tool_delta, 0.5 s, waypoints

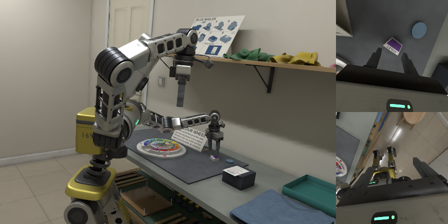R 56 148 926, 0 100 0, -5 0 -100, 110. L 323 524 1542, 11 99 6, 52 0 -86, 56. Base. Camera 598, 2 20 98, 100 -9 0

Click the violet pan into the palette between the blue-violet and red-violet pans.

R500500500 L509504504508490400500 B500500500
